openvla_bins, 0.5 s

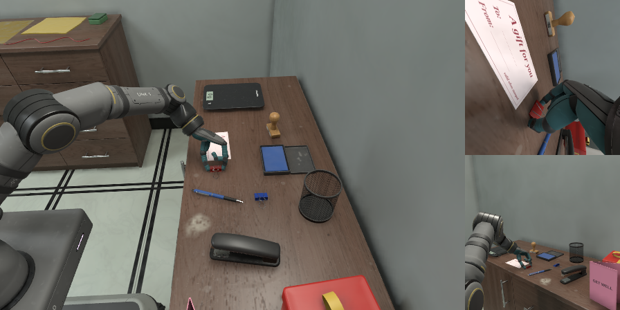R -46 33 782, 5 98 20, 100 -6 2, 18, tips 13 17 105, 13 59 106, 5 36 62. Camera 571, -3 -73 -69

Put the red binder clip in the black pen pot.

128 128 128 128 128 128 1 129 141 125 130 115 123 128 128 125
